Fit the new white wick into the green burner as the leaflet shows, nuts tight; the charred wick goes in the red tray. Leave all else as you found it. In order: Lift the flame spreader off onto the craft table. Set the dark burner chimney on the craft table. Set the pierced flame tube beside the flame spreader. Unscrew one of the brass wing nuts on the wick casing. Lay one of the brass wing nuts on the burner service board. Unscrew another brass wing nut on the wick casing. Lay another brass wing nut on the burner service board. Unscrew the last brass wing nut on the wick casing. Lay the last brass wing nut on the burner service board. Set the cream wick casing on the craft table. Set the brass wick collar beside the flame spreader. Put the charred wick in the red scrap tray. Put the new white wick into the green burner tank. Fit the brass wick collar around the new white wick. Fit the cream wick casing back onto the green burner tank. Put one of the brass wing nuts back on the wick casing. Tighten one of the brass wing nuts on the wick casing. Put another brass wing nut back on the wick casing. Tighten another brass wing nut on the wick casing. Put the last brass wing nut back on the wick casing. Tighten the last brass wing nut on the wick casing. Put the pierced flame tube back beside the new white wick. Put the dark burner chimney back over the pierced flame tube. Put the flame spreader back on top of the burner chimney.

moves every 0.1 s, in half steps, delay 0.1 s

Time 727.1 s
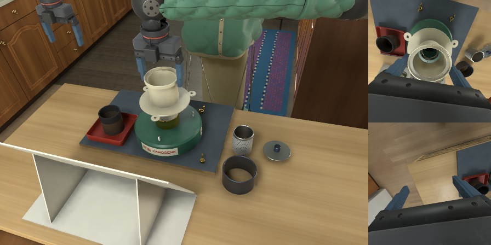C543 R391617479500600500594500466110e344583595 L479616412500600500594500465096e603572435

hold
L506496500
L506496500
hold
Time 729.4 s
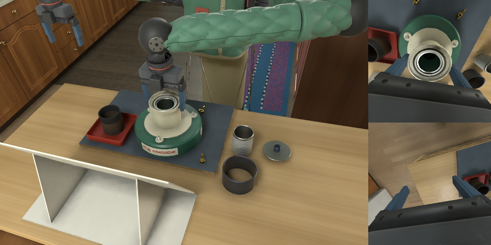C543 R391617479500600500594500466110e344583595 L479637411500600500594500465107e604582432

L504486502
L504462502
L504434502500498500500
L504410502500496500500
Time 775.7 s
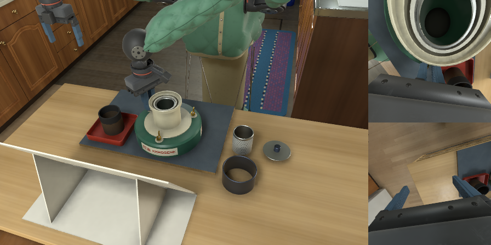C543 R391617479500600500594500466110e344583594 L464650426500600500414500450012e580545448

L501498503500612500500
L501498503500612500500
L501498503502610501500
L501498503502606501500e504552474
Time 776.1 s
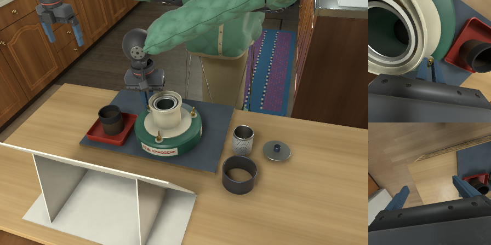C543 R391617479500600500594500466110e344583595 L464650426501600500402501521012e583552443

L501498503499592502500
L501498503499572502517
L501498503502540501500
hold
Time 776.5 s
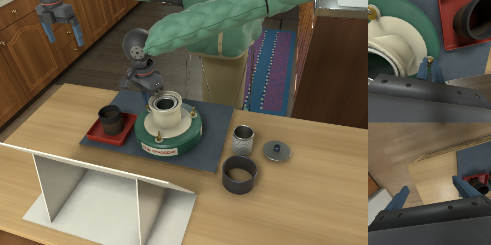C543 R391617479500600500594500466110e344583595 L464650426500600500433500574029e586560439

hold
hold
hold
L491488496
L479480493
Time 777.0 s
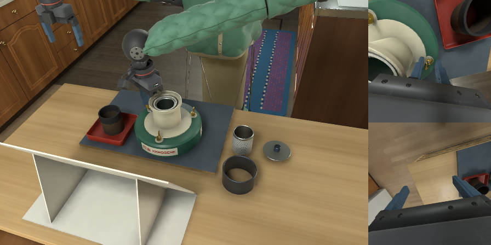C543 R391617479500600500594500466110e344583594 L464651426500600500434500575029e586561439

L476484496
L478494502
L480498511
L482496523
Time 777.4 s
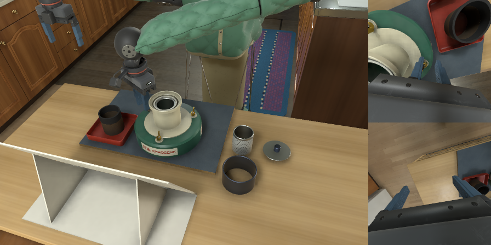C543 R391617479500600500594500466110e344583594 L458648426500600501433500575029e580561439

L491496527
L504496528
L522498531
L535498534e519494501
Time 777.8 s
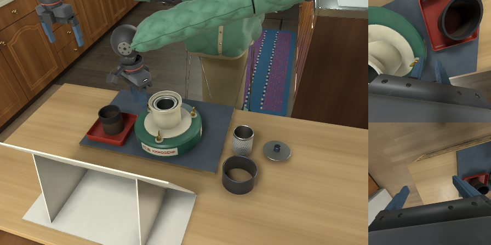C543 R391617479500600500594500466110e344583594 L456648430500600500434500575029e579560440

L538498524
L532496507
L526498489
L522498479
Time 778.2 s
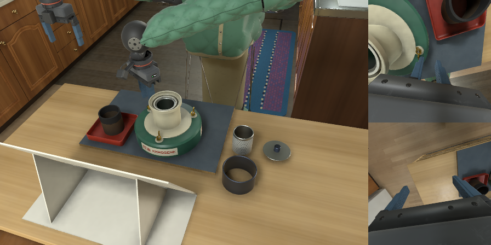C543 R391617480500600500594500466110e344583594 L463648435500600500434500575029e585558440

L515498474
L506498474
L486498472
L467496469
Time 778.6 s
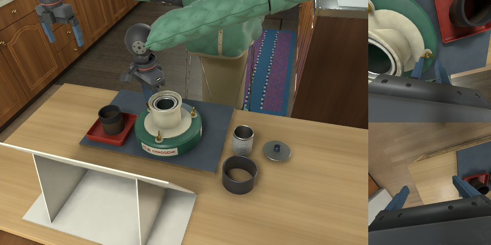C543 R391617479500600500594500466110e344583594 L466649430500600501434500575029e588559440

L466496477
L474498496
L479498513
L483496525
